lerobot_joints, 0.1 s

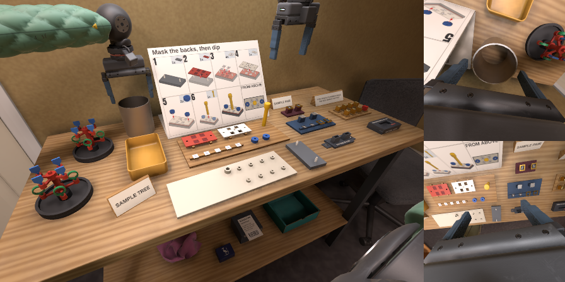R joints -2 113 22 110 -62 99 -153, 574 -547 266, 0 0 -100, 0 -100 0, 110. L joints 109 15 -96 85 -72 90 -116, 798 -111 133, 0 0 -100, 8 100 0, 110. Torso joints 476. Camera 138 -48 391, 71 -39 -59, -48 -88 0
{"right_j1.pos": -2.2, "right_j2.pos": 112.5, "right_j3.pos": 22.0, "right_j4.pos": 110.1, "right_j5.pos": -62.1, "right_j6.pos": 98.9, "right_j7.pos": -152.8, "right_grip.pos": 100, "left_j1.pos": 108.8, "left_j2.pos": 15.1, "left_j3.pos": -96.2, "left_j4.pos": 84.9, "left_j5.pos": -72.4, "left_j6.pos": 89.9, "left_j7.pos": -115.8, "left_grip.pos": 100, "t1.pos": 476.0}

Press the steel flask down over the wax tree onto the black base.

{"right_j1.pos": -2.2, "right_j2.pos": 112.6, "right_j3.pos": 22.0, "right_j4.pos": 110.1, "right_j5.pos": -62.1, "right_j6.pos": 98.9, "right_j7.pos": -152.8, "right_grip.pos": 100, "left_j1.pos": 106.8, "left_j2.pos": 15.4, "left_j3.pos": -97.1, "left_j4.pos": 86.2, "left_j5.pos": -74.2, "left_j6.pos": 88.1, "left_j7.pos": -115.2, "left_grip.pos": 100, "t1.pos": 475.9}
